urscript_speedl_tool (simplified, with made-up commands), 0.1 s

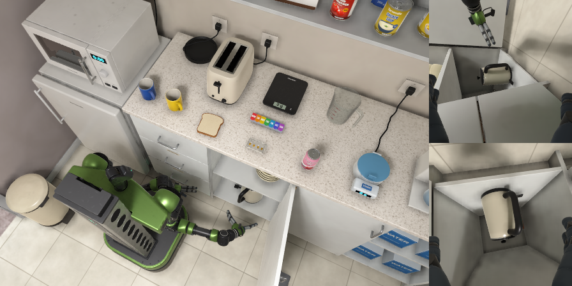R 156 2158 571, 28 48 83, -93 -9 37, 126, tips 0 -103 127, 12 98 131, -12 101 129. L -180 2077 712, 90 42 -12, -41 91 10, 126, tips 0 103 127, 12 -101 130, -12 -101 130. Camera 2430, -1 88 47, 100 1 0

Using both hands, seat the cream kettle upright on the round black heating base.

right: speedl(in_tool([-0.006, -0.096, 0.079, -0.03, -0.14, -0.07]), a=5)
right: rq_move(0)
right: set_thumb([0.000, 0.000, 0.000])
right: set_index([0.000, 0.000, 0.000])
right: set_middle([0.000, 0.000, 0.000])
left: speedl(in_tool([0.000, 0.000, 0.000, 0.00, 0.00, 0.00]), a=5)
left: rq_move(0)
left: set_thumb([0.000, 0.000, 0.000])
left: set_index([0.000, 0.000, 0.000])
left: set_middle([0.000, 0.000, 0.000])
